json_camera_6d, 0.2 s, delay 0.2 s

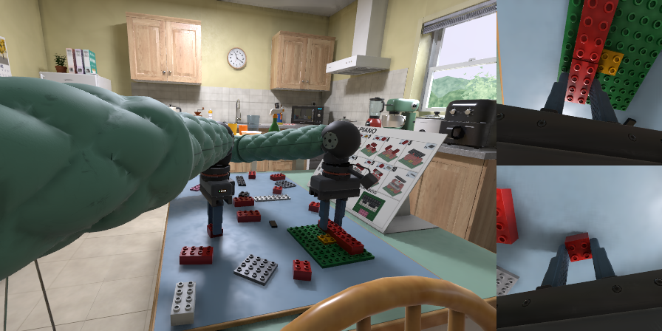R -82 146 589, -4 98 22, -41 -21 88, 31. L 206 144 601, -3 98 22, -96 4 -29, 31. Camera 309, 3 -97 -22
{"right": {"position": [-0.082, 0.146, 0.589], "rotation": [-0.910, 0.059, -0.411, -0.414, -0.214, 0.885], "gripper": 0.031}, "left": {"position": [0.206, 0.144, 0.601], "rotation": [0.293, 0.216, -0.931, -0.956, 0.040, -0.291], "gripper": 0.031}}

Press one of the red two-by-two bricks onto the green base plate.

{"right": {"position": [-0.082, 0.146, 0.589], "rotation": [-0.910, 0.060, -0.411, -0.414, -0.215, 0.885], "gripper": 0.000}, "left": {"position": [0.205, 0.153, 0.603], "rotation": [0.293, 0.221, -0.930, -0.956, 0.036, -0.292], "gripper": 0.000}}
